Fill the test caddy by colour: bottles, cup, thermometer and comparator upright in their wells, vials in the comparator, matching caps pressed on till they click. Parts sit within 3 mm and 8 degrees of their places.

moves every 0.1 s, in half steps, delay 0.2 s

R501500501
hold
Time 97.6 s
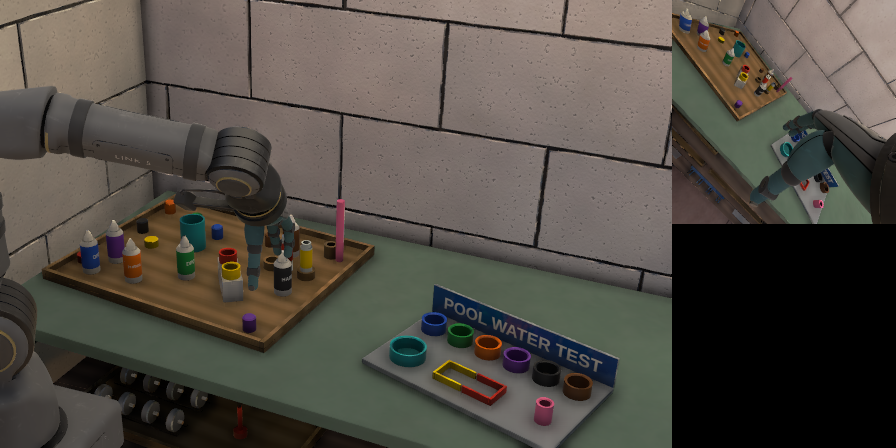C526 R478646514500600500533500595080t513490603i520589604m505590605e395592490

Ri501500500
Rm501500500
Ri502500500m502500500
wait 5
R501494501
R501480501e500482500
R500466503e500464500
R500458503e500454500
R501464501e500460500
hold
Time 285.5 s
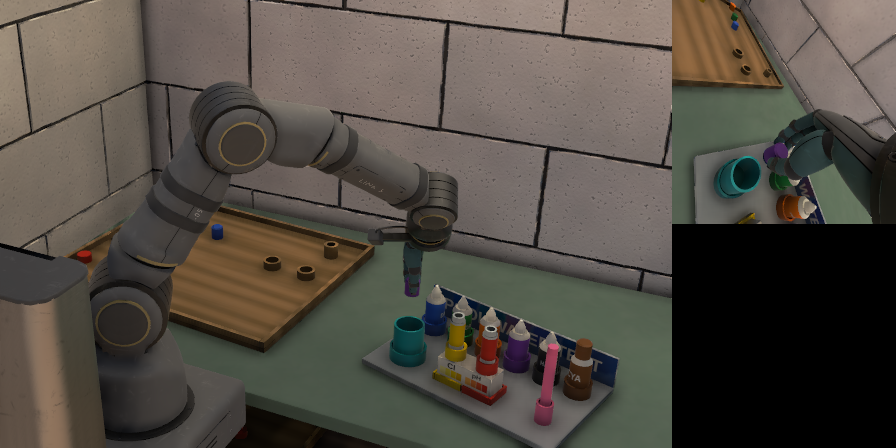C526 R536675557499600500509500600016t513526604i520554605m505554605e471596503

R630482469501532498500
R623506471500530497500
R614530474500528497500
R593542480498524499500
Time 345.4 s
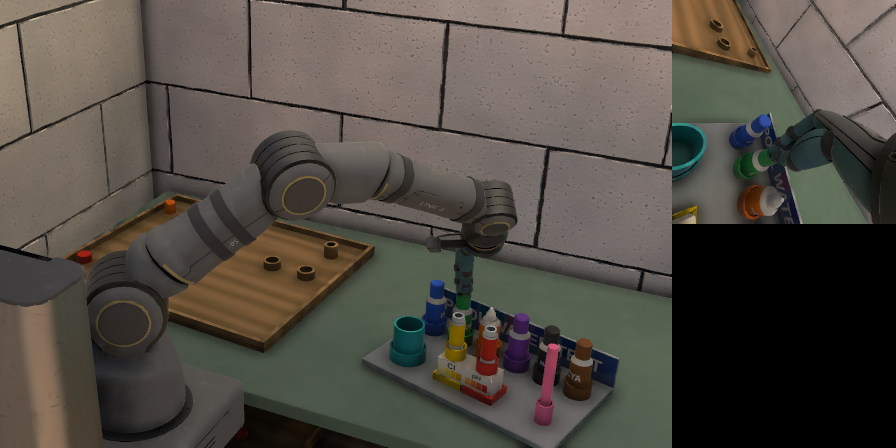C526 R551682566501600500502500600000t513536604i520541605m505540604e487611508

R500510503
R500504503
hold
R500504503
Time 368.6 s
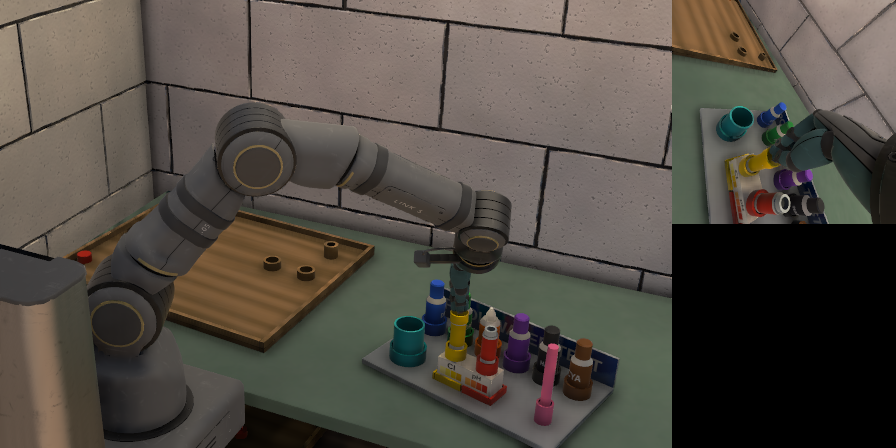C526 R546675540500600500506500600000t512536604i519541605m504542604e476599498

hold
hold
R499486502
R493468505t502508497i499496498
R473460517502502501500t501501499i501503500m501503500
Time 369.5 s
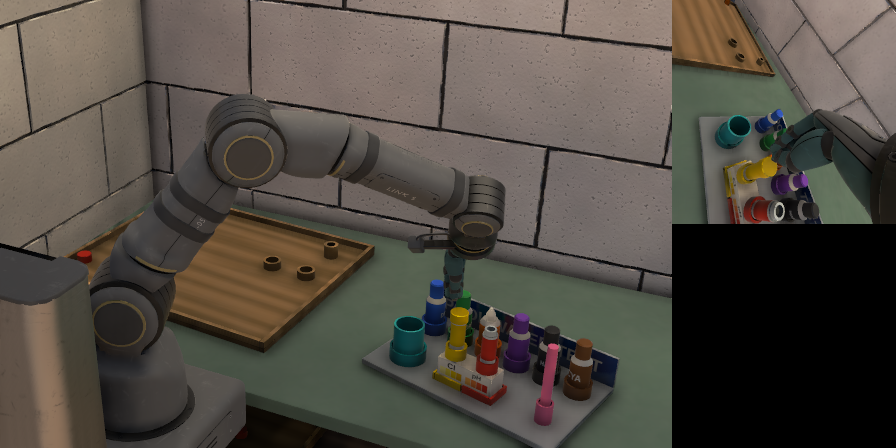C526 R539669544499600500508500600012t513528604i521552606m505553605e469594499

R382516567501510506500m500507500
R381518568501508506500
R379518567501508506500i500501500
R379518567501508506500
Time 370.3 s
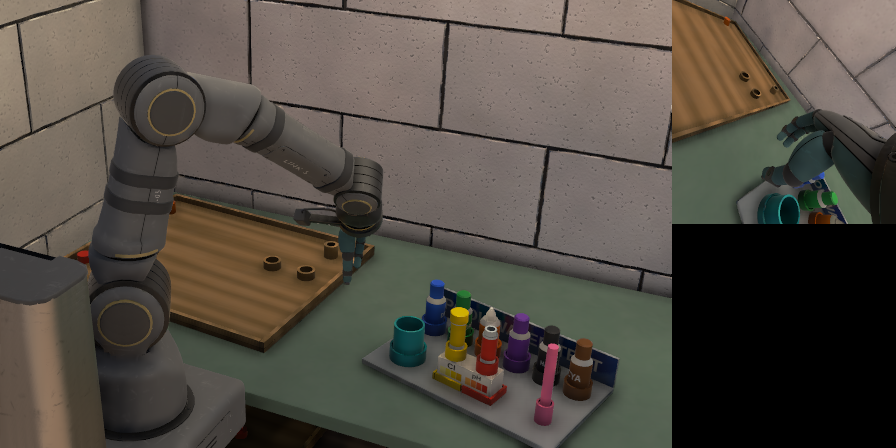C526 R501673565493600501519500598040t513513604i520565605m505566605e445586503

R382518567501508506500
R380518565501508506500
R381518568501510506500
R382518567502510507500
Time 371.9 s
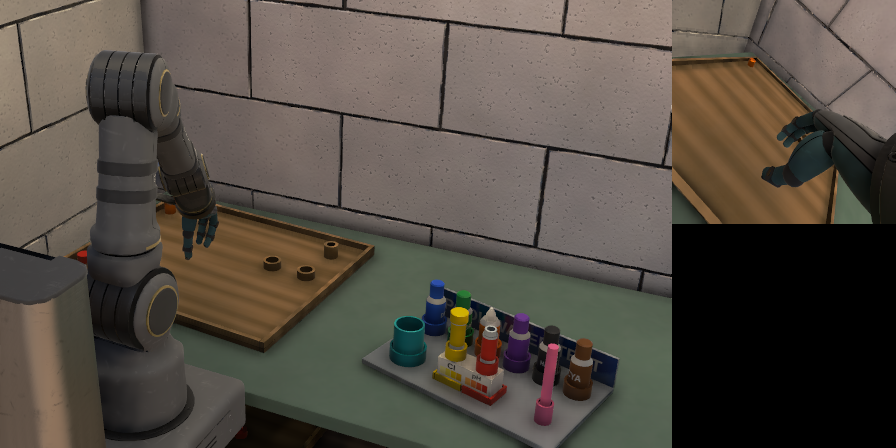C526 R438684600484598506535501594040t513513604i520565605m505566605e437587513

R381516568503510505500
R381516568503510505500
R381518568503510505500
R380520565503510505500
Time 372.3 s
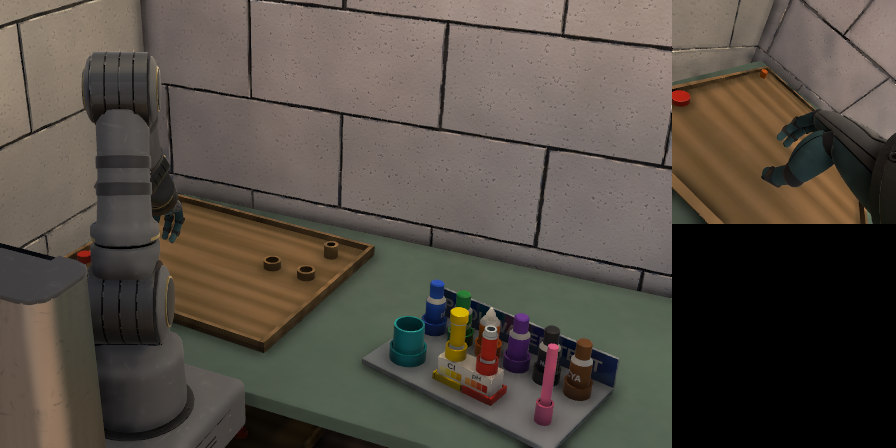C526 R419686611481598507539501592040t513513604i520565605m505566605e432591525

R382526564503510505500
R390538560503508505500
R401550556503508505500
R422550545503506505500
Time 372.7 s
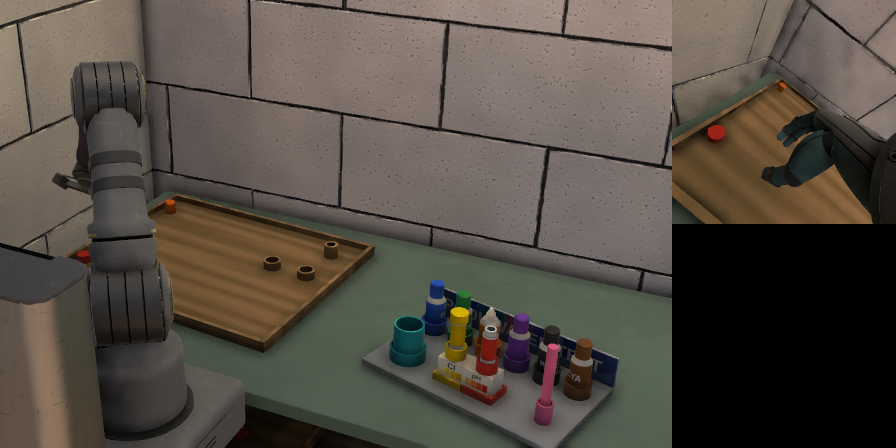C526 R399690622479597510545501590040t513513604i520565605m505566605e423599537

R444540532
R471522517503502503500
hold
hold
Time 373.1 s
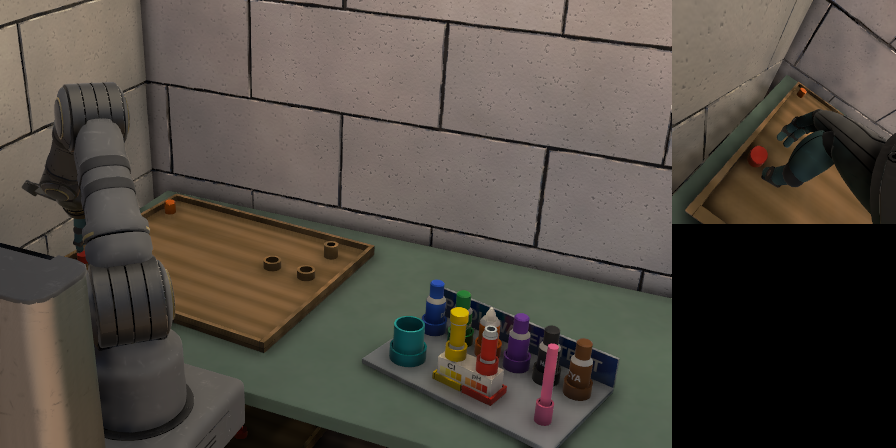C526 R386698629478597511548501588040t513513604i520565605m505566605e417608544

hold
hold
hold
hold
R504498498
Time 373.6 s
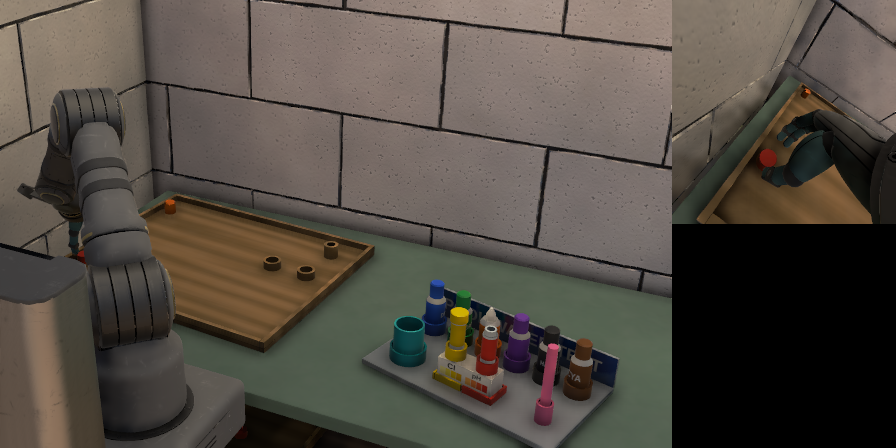C526 R385699630477597512548500588040t513513604i520565605m505566605e416608544

hold
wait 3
R500500500497500495500
R499500502495500491500
R495500503490500484500
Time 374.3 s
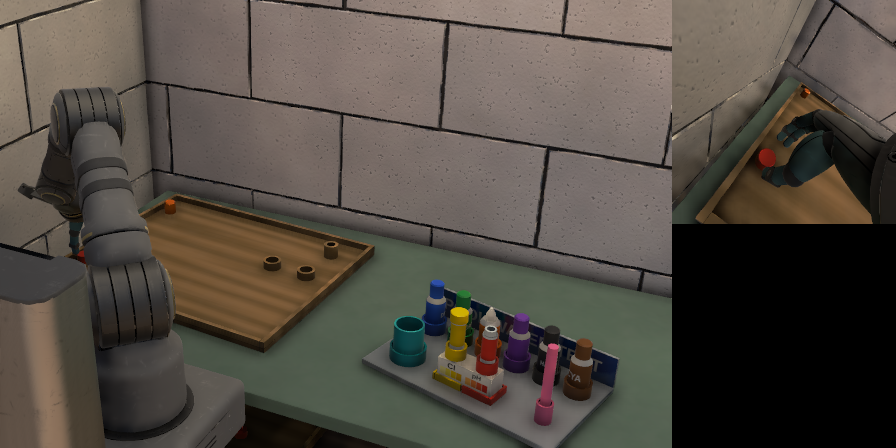C526 R385699630477597512548500588040t513513604i520565605m505566605e416608544

R495498503488500480500
R495498503488500477500
R495500503488500477500
R493508505489500478500
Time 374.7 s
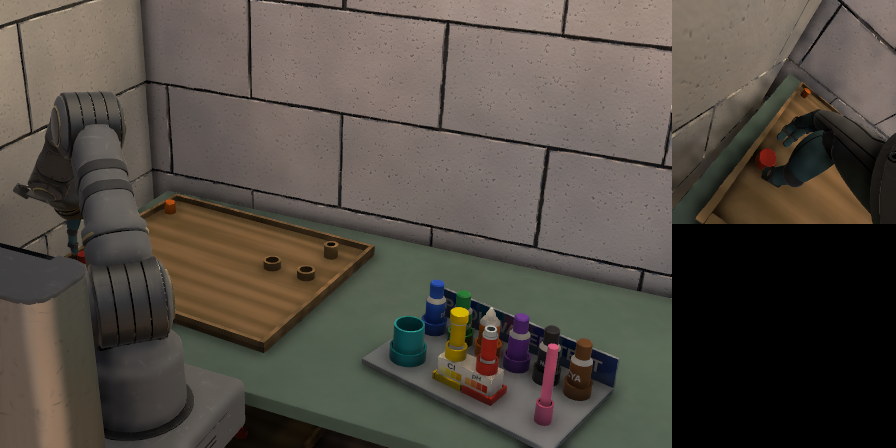C526 R384699630487599507548500588040t513513604i520565605m505566605e415611546

R495518503491500482500
R497528503494500488500
R500532500
R503524500
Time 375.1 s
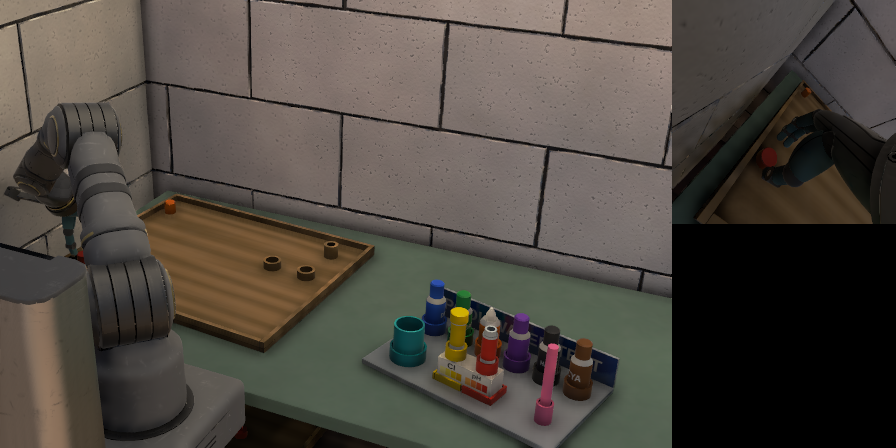C526 R383701630498600501548500588040t513513604i520565605m505566605e412617549

hold
hold
Rt500503500i500497500m500497500
Rt500505500i500495500m500495500
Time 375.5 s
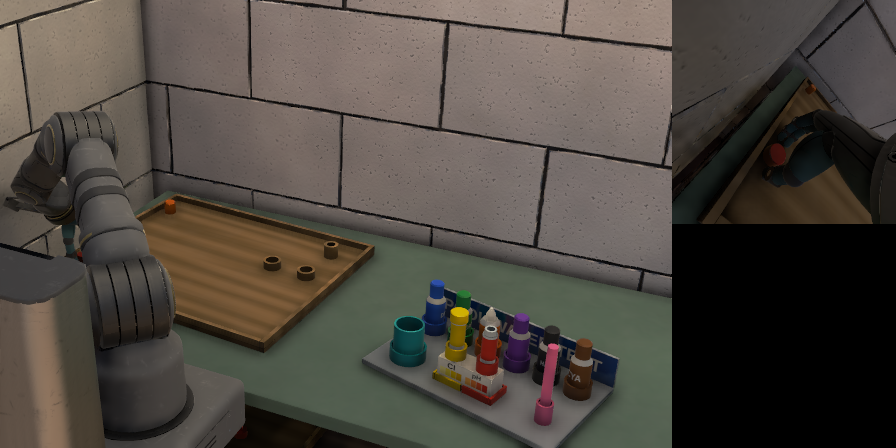C526 R383705631500600500548500588040t513513604i520565605m505566605e411618549

Rt500505500m500495500
Rt500505500i500496500m500495500
Rt500504500i500496500m500495500
Rt500504500i500496500m500495500
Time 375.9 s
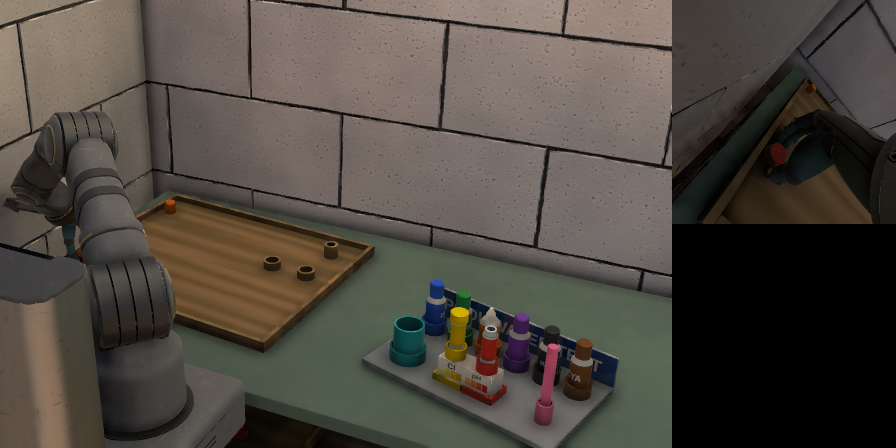C526 R383705631500600500548500588031t513517604i520561605m505561605e411618549

Rt500504500i500496500m500495500
Rt500504500i500496500m500495500
Rt500499500i500496500m500499500
Rt500503499i500499500m500499499
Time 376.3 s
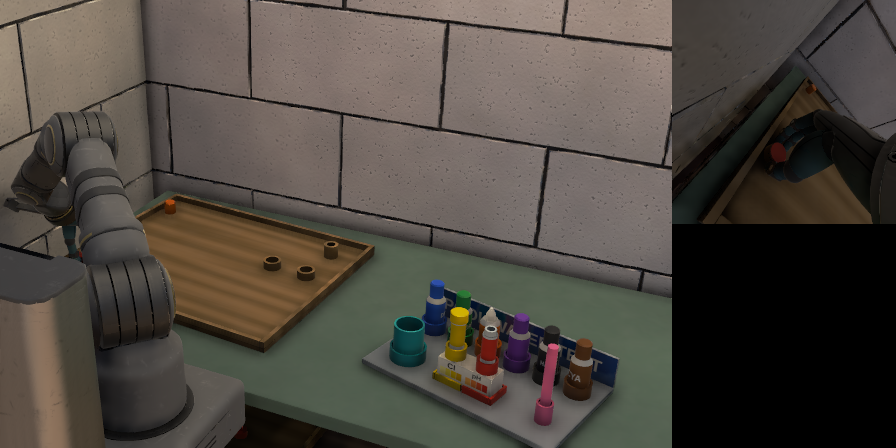C526 R383705631500600500548500588023t513521605i520556605m505555606e411618549

Rt501508498i499499499m500497498
Rt501512497i499498499m500496498
R500496500t501509498m500497499
R500484500m500496499
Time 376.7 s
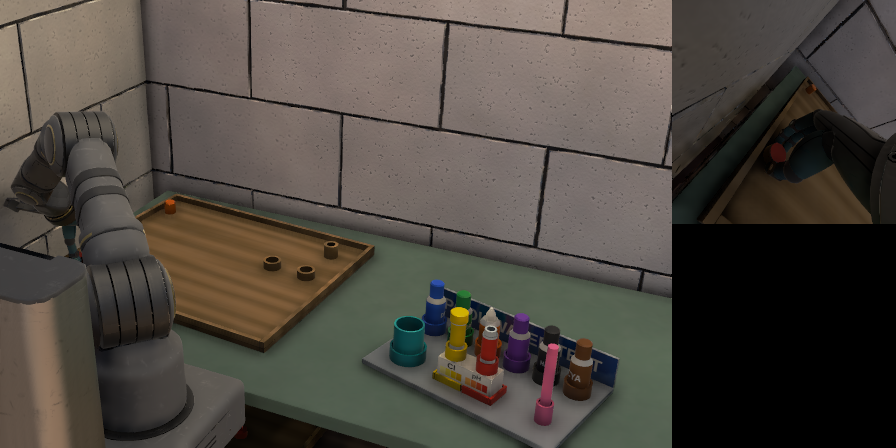C526 R383705631500600500548500588022t513521604i520556605m505555605e411618549

R500470500i500496499
R503460500
R503460500
R503472500t500508498
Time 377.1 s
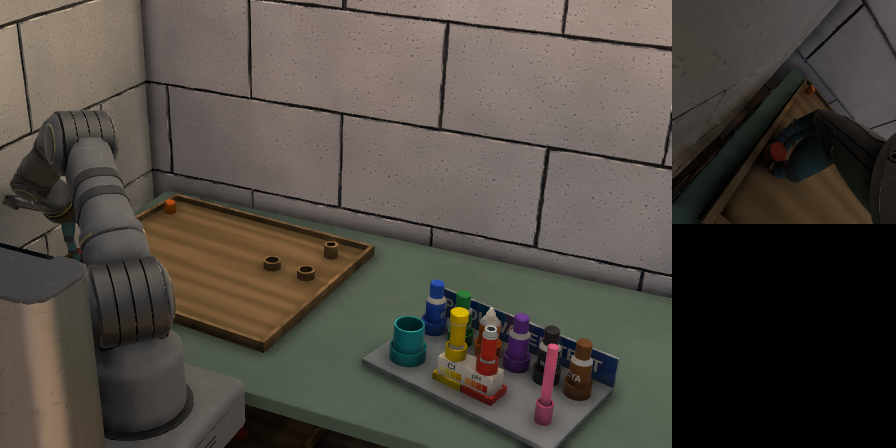C526 R383702631500600500548500588021t513522604i520556605m505555605e412617549

hold
Ri499496499
Rt500509498
Rm500495498
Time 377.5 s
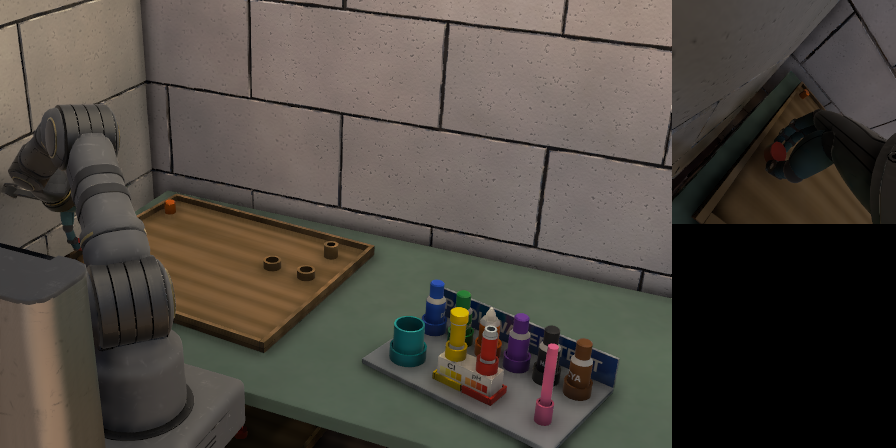C526 R383698631500600500548500588021t513522604i520556605m506555605e413615548

hold
R512492494500502500500t501509498i499495499
R528484484500504500500t501510498
R555472470500508500500
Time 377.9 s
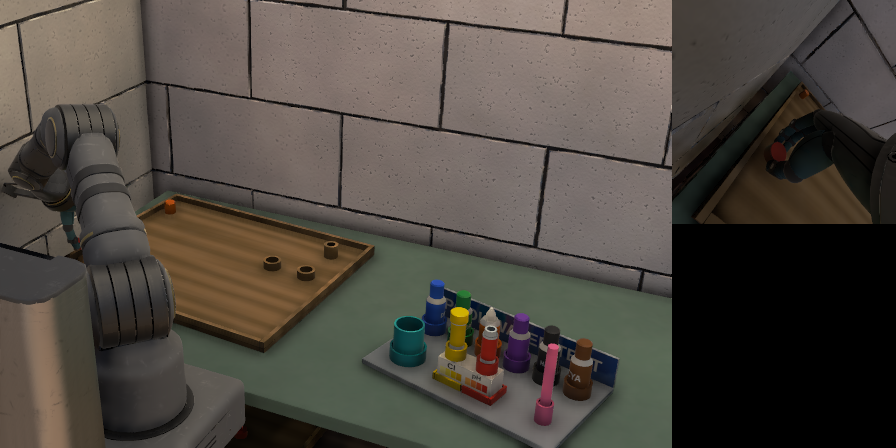C526 R383698630500600500548500588021t513522604i520556605m506555605e413615548

R582460453500512500500
R602458441500516500500
R616462432498518499500e554428443
R623468430498518499500
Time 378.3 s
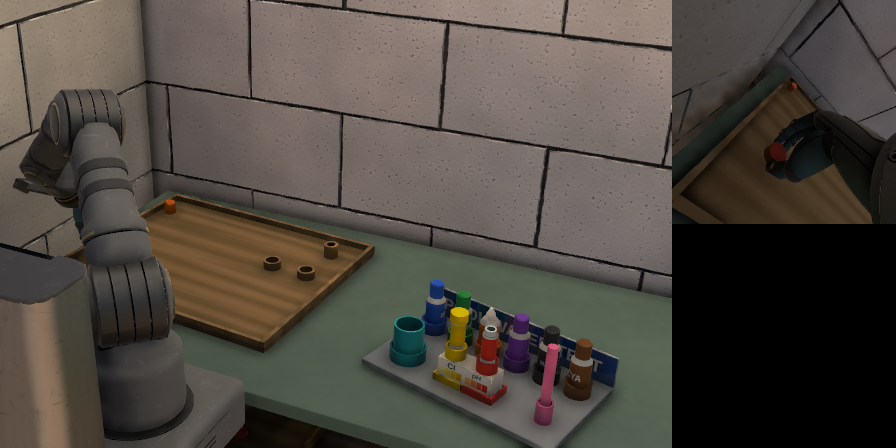C526 R395692624500600500553499585021t513522604i520556605m506555605e418605542

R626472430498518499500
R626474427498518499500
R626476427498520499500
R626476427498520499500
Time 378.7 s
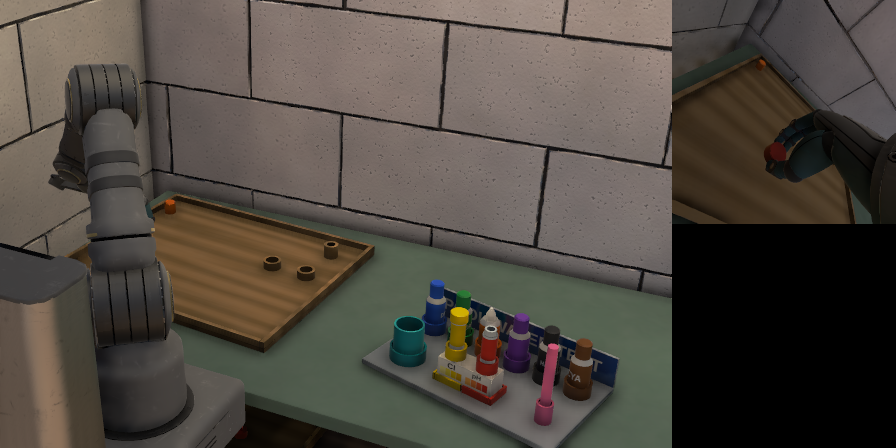C526 R415687612501600500561499579021t513522604i520556605m506555605e426595531

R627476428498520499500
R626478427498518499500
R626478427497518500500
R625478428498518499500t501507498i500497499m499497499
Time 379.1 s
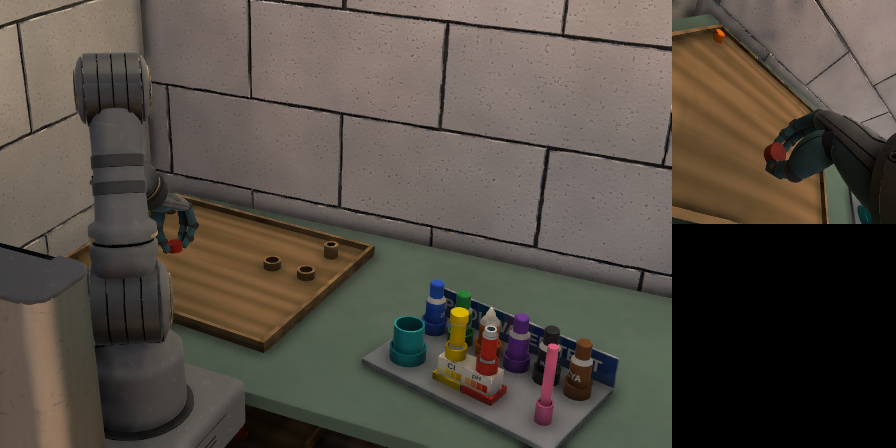C526 R436683600501600500570499572013t513527603i520554605m506552604e432588518

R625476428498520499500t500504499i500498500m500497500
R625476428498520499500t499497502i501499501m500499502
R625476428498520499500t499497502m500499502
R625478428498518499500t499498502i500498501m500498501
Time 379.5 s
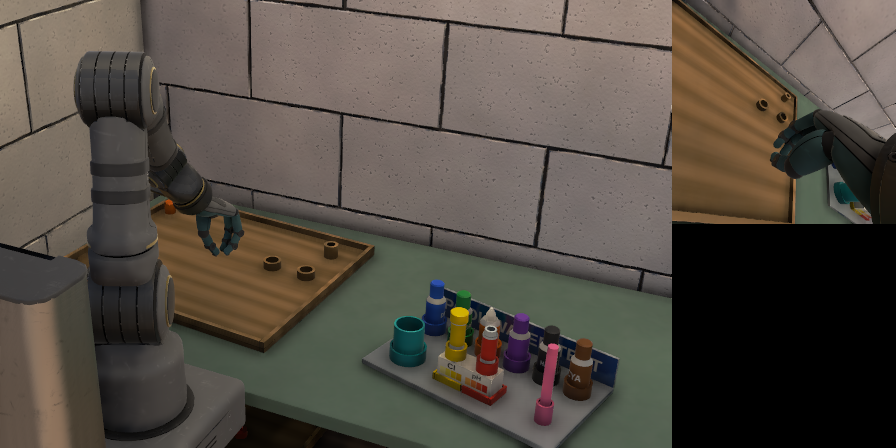C526 R457679588501600499577500564004t514533602i520551604m505549604e436585507

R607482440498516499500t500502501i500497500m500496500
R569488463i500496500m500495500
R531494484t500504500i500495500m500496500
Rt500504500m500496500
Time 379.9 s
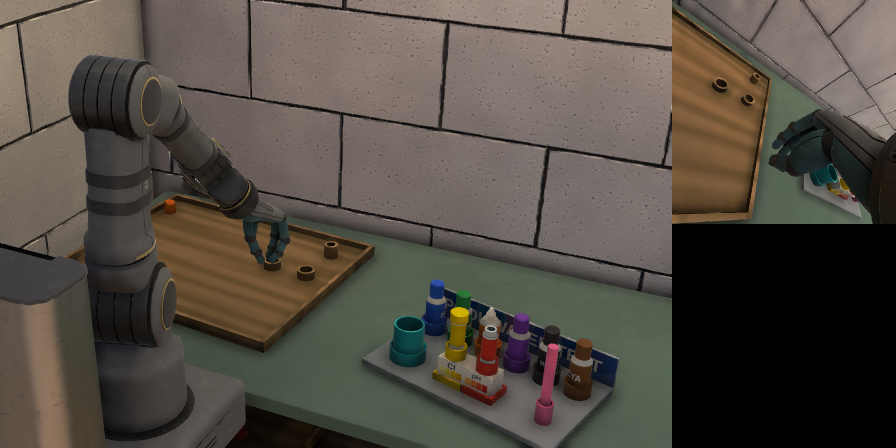C526 R475676578501600499583500556003t513531604i520548605m505546605e437585499

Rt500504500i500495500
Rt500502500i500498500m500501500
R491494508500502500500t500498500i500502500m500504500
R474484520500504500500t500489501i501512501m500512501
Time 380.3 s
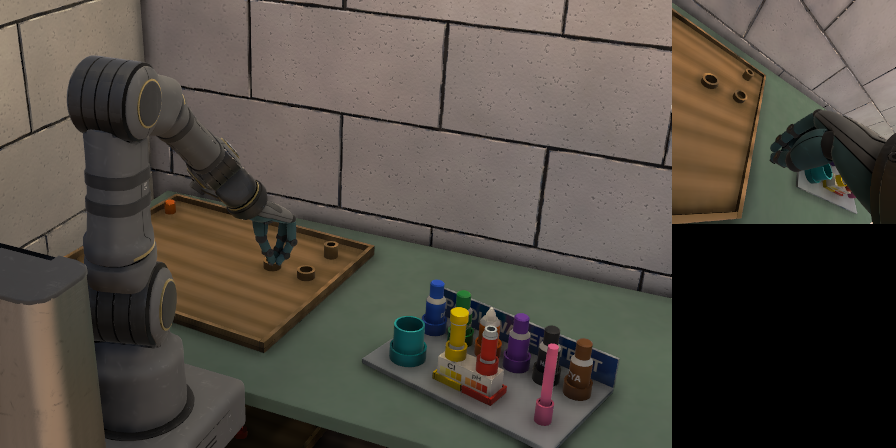C526 R476676577502600499583500556000t513534605i520544606m505543605e437585498

R450476537502506501500t500481500i500516501m500515500
R429472550502510501500t500481500i500517500m500518500
R411486562502512501500i499513499m500513499
R401510569500514500500m500508500
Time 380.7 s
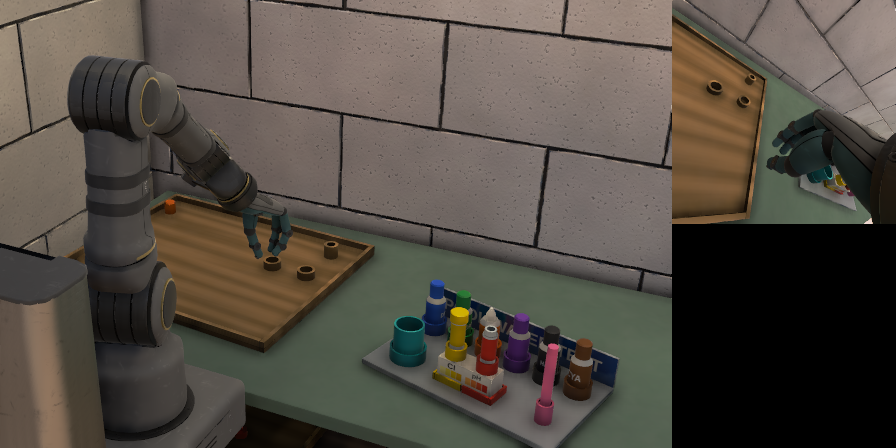C526 R469673582501600499585499553025t513520605i520558606m505558605e437585500

R397534574500514500500
R397550574502514501500
R398556572502514501500
R398560569502514501500
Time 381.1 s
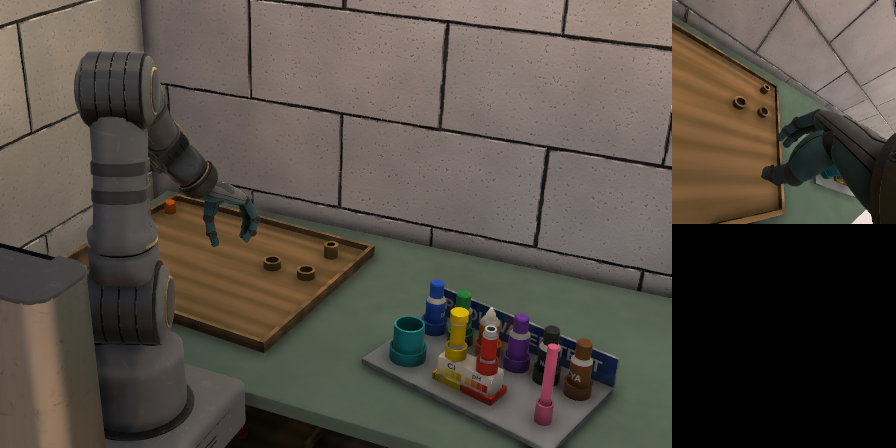C526 R452676594501600499589499546039t513513605i520566605m505565605e435587514

R398560569502512501500
R398562569502512501500
R402564567502512501500
R407564564502512501500
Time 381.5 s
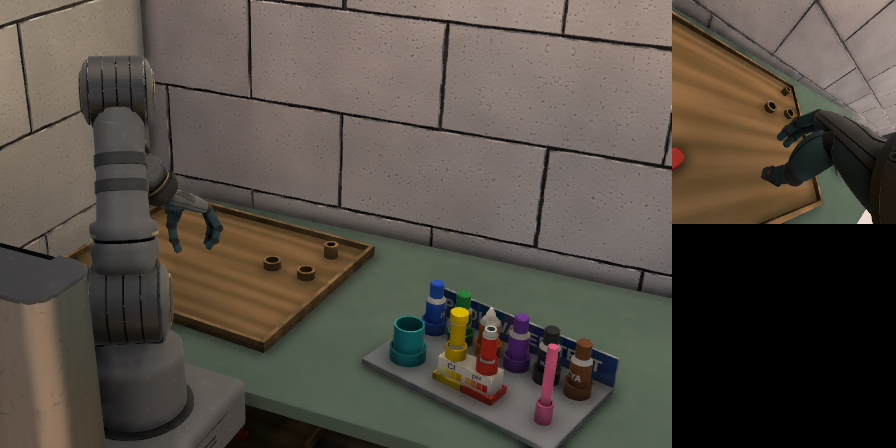C526 R435686605501600499592499539040t513513605i520566605m505565605e429595531

R422558555502510501500
R440546542502508501500
R463530527
hold
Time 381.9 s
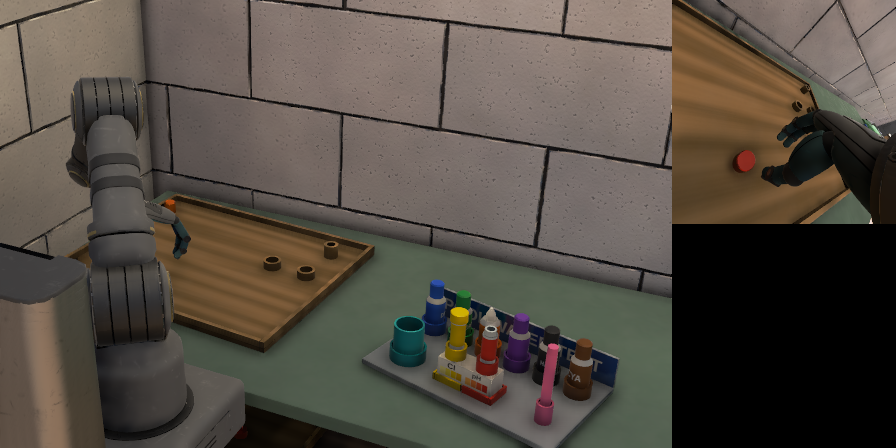C526 R420697615501600499595500532040t513513605i520566605m505565605e422606544

R495504503
hold
hold
R503512500
R503524500502502501500
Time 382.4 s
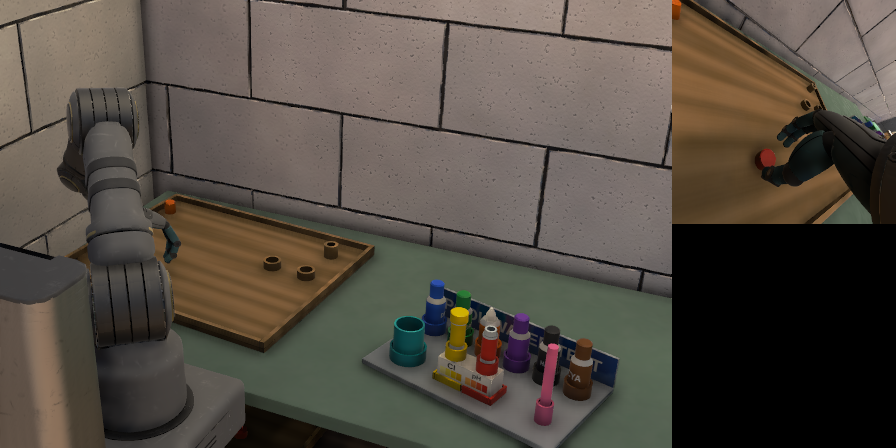C526 R418699617500600500595500532040t513513605i520566605m505565605e420609546

R503532500
R501532498
R501522498
hold
